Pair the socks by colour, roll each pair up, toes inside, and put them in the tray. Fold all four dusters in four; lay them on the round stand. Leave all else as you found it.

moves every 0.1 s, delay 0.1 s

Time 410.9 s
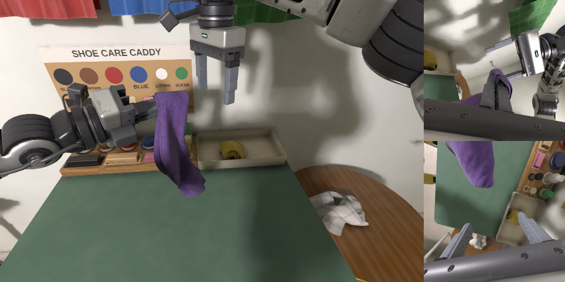C536 R500544355500600500443500582085e553508310 L481542342582500557529414459004e380540265 E492536

L500501500472500480500
L500500500472500480500
L500500500472500480500e501508498
Re500497499 L500500500472500480500
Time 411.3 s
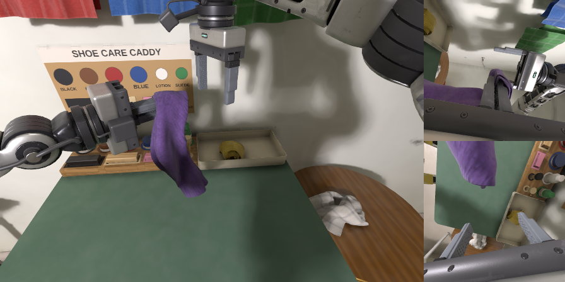C536 R500544355500600500443500582085e553508310 L481542342582500558500400500004e380540265 E492536

L500500500472500479500
L500499500473500479500
L500501500472500480500
L500500500472500480500
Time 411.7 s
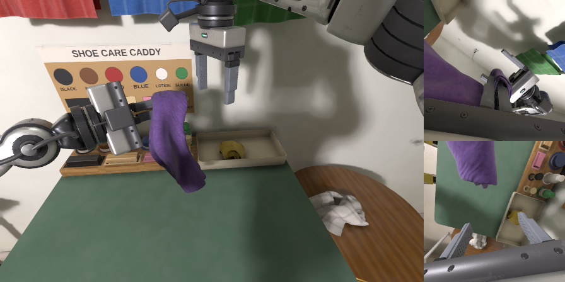C536 R500544355500600500442500582085e553507310 L481542342582500557471413541004e380543265 E492536

L499499500472500480500
L500500500472500480500
L500500500472500480500
L500500500472500480500
